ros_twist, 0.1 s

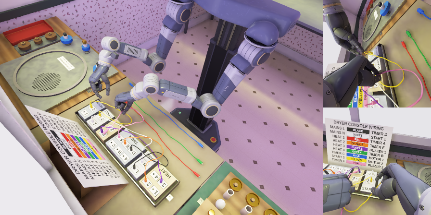R 569 -209 153, 9 49 -87, 98 -18 0, 10, tips 15 29 124, 15 66 126, 6 43 74, -10 40 66, -22 39 60. L 539 -104 94, 35 11 -93, -29 96 0, 0, tips 14 -42 125, 17 -52 125, 6 -43 71, -10 -40 62, -21 -39 56. Base. Camera 883 437 920, -47 -41 -78, -71 70 7

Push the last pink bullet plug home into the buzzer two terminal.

right_twist: {linear: {x: 0.000, y: 0.000, z: 0.000}, angular: {x: 0.00, y: 0.00, z: 0.00}}
right_gripper: {position: 0.010}
right_thumb: {thumb_x: 0.000, thumb_y: 0.000, thumb_z: 0.000}
right_index: {index_x: 0.000, index_y: 0.000, index_z: 0.000}
right_middle: {middle_x: 0.000, middle_y: 0.000, middle_z: 0.000}
right_ring: {ring_x: 0.000, ring_y: 0.000, ring_z: 0.000}
right_little: {little_x: 0.000, little_y: 0.000, little_z: 0.000}
left_twist: {linear: {x: 0.030, y: 0.012, z: 0.122}, angular: {x: -0.14, y: 0.36, z: 0.35}}
left_gripper: {position: 0.000}
left_thumb: {thumb_x: 0.000, thumb_y: 0.000, thumb_z: 0.000}
left_index: {index_x: 0.000, index_y: 0.000, index_z: 0.000}
left_middle: {middle_x: 0.000, middle_y: 0.000, middle_z: -0.017}
left_ring: {ring_x: 0.001, ring_y: 0.001, ring_z: -0.014}
left_little: {little_x: 0.000, little_y: 0.000, little_z: 0.000}
cmd_vel: {linear: {x: 0.000, y: 0.000}, angular: {z: 0.00}}
